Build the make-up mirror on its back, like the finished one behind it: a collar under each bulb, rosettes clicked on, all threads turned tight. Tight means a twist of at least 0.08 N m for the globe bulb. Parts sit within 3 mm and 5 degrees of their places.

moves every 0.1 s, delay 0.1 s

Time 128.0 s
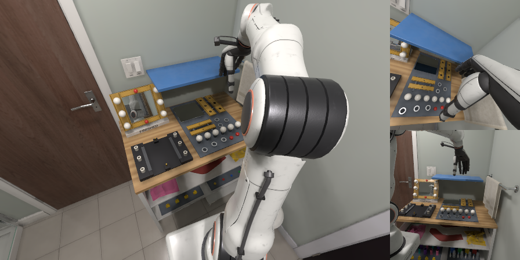C545 R540590420500600500490500599136t521484675i530649677m506649678r482650673l460647646e533534286 E480545

hold
hold
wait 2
R500500499
R500504499e500505500
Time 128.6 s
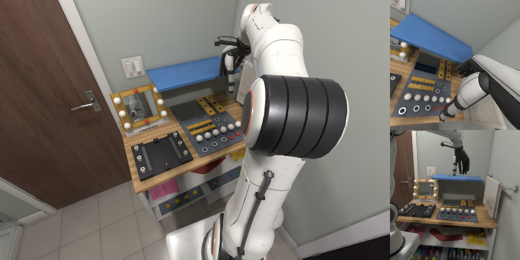C545 R540590420500600500490500599136t521484675i530649677m506649678r482650673l460647646e533534285 E480545

R500511499e500512500
R500517499e500518500
R500520499e500520500
R500524499e500520500
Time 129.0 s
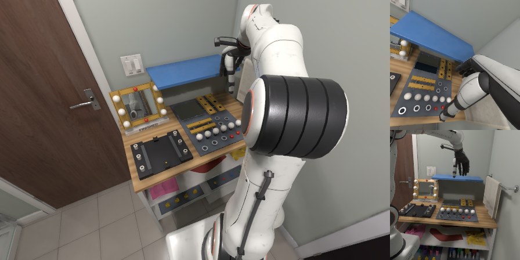C545 R540591420500600500490500599136t521484675i530649677m506649678r482650673l460647646e533535285 E480545

R500524499e500520499
R500521499e500520500
R500518499e500520500
R500518499e500520500
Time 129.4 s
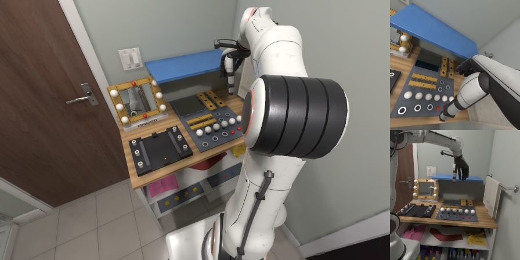C545 R540592420500600500490500599136t521484675i530649677m506649678r482650673l460647646e533535285 E480545

R500518499e500520500
R500519499e500520500
R500518499e500520500
R500519499e500520500
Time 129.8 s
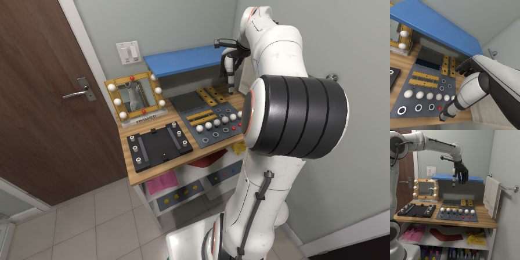C545 R540592420500600500490500599136t521484675i530649677m506649678r482650673l460647646e533534285 E480545

R500519499e500520500
R500519499e500520500
R500519499e500520500
R501518499e500520500
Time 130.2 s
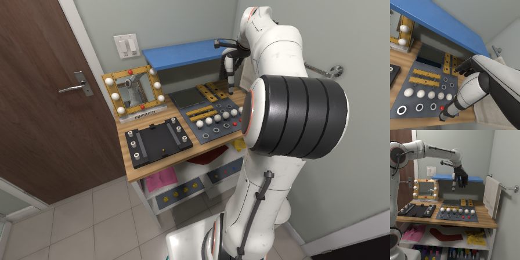C545 R540592420500600500490500599136t521484675i530649677m506649678r482650673l460647646e533534285 E480545

R501519499e500520500
R500519499e500520500
R500518499e500520500
R500514499e500520500
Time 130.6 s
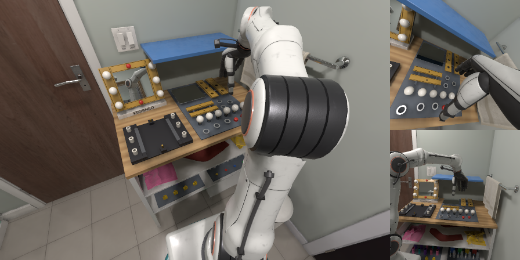C545 R540592420500600500490500599136t521484675i530649677m506649678r482650673l460647646e533534285 E480545

R500509499e500516500
hold
hold
hold
